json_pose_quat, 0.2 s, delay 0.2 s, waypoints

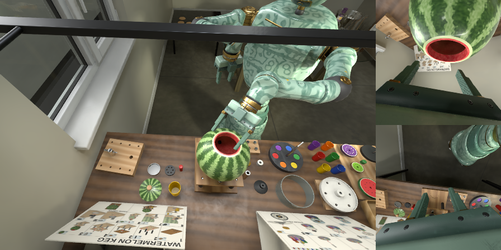R 459 -95 342, 1 -2 -100, -86 50 -2, 50. L 733 97 368, 71 -6 -71, 9 100 1, 92. Base. Camera 1048 192 877, -43 -37 -83, -67 74 1
{"right": {"position": [0.459, -0.095, 0.342], "rotation": [0.003, -0.498, 0.867, -0.011], "gripper": 0.050}, "left": {"position": [0.733, 0.097, 0.368], "rotation": [0.383, 0.046, 0.923, -0.014], "gripper": 0.092}, "base": [0.000, 0.000, 0.000]}

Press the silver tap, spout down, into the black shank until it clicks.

{"right": {"position": [0.460, -0.097, 0.341], "rotation": [0.002, -0.498, 0.867, -0.010]}, "left": {"position": [0.734, 0.096, 0.368], "rotation": [0.377, 0.047, 0.925, -0.011]}, "base": [0.019, -0.014, 0.000]}
